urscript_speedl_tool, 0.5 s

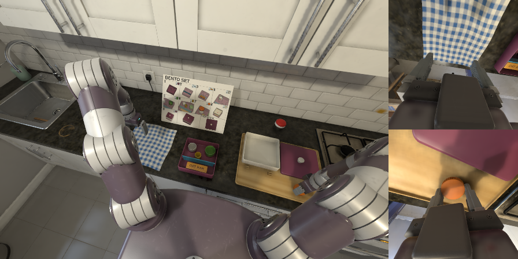R 532 805 209, 1 100 1, 96 -1 27, 54. L -299 660 471, 0 100 0, 97 0 -25, 94. Base. Camera 828, 0 81 59, 100 0 0

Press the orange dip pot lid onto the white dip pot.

speedl(in_tool([0.000, 0.000, 0.000, 0.00, 0.00, 0.00]), a=5) # right
rq_move(136) # right
speedl(in_tool([0.000, 0.000, 0.000, 0.00, 0.00, 0.00]), a=5) # left
rq_move(0) # left
set_base([0.000, 0.000, 0.000])
